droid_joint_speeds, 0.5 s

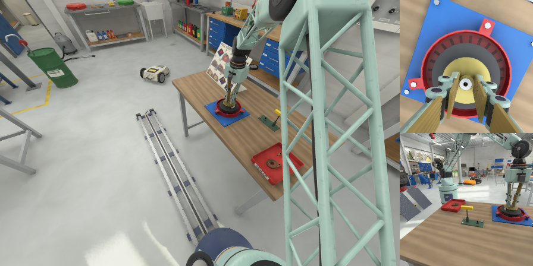R joints -33 50 76 0 53 44, 815 506 99, 0 0 -100, 20 98 0, 27. Torso joints 153. Base. Camera 43 252 697, 52 34 -78, 55 -83 0

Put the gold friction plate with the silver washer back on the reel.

[0.00, 0.00, 0.00, 0.00, 0.00, 0.00, 0.77, 0.000, 0.000, 0.000, 0.000]
